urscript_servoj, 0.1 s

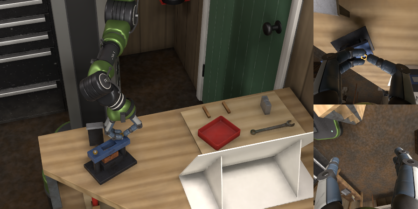R joints -2 55 20 1 -115 2, 661 -198 184, 0 0 -100, 100 0 0, 126, tips 0 -75 146, 12 74 147, -12 74 147. L joints -5 15 75 -38 -103 -74, 542 246 109, 0 0 -100, -26 96 0, 3, tips 0 11 129, 12 -10 130, -12 -9 130. Torso joints 828. Base. Camera 1667 448 1285, -74 -6 -67, -8 100 0
servoj([-0.0349, 0.9560, 0.3521, 0.0247, -2.0058, 0.0373]) # right
rq_move(0) # right
set_thumb([0.000, -0.075, 0.146]) # right
set_index([0.012, 0.074, 0.147]) # right
set_middle([-0.012, 0.074, 0.147]) # right
servoj([-0.0891, 0.2665, 1.3151, -0.6636, -1.8001, -1.2975]) # left
rq_move(249) # left
set_thumb([0.000, 0.011, 0.129]) # left
set_index([0.012, -0.010, 0.130]) # left
set_middle([-0.012, -0.009, 0.130]) # left
set_torso([0.828])
set_base([0.000, 0.000, 0.0000])

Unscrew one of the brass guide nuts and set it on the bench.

servoj([-0.0350, 0.9517, 0.3614, 0.0247, -2.0106, 0.0375]) # right
servoj([-0.0818, 0.2236, 1.4104, -0.6858, -1.7728, -1.4190]) # left
rq_move(254) # left
set_thumb([0.000, 0.008, 0.128]) # left
set_index([0.012, -0.008, 0.130]) # left
set_middle([-0.012, -0.008, 0.130]) # left
set_base([0.000, 0.000, -0.0002])
